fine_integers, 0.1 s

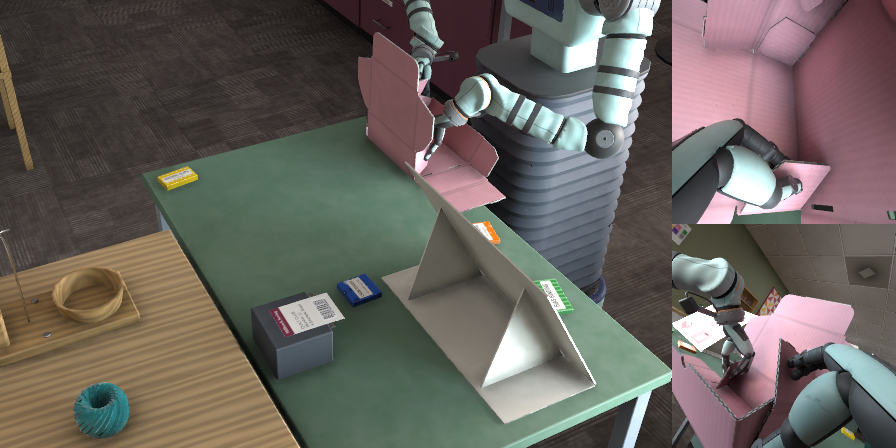R 322 -119 887, 36 65 -67, 63 36 69, 81, tips 13 -10 103, 18 95 102, 3 90 105. L 441 84 841, 33 20 -92, -61 79 -4, 0, tips 12 -34 104, 17 -43 105, 3 -44 104. Base. Camera 1421 1503 1901, -38 -71 -59, -88 47 0
32224,-11867,88713,12122,25545,12560,8060,1326,-970,10313,1805,9539,10155,342,8954,10496,44057,8394,84138,-8928,26054,1168,0,1231,-3384,10365,1678,-4290,10512,307,-4443,10430,0,0,0

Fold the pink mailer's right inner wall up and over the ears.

32179,-11157,88242,13631,23205,13122,8060,1316,-988,10279,1905,9139,10255,346,8953,10471,44091,8472,83803,-8970,26098,1199,0,2169,-5902,9055,1605,-2541,9536,360,-3761,10143,-22,-9,-2
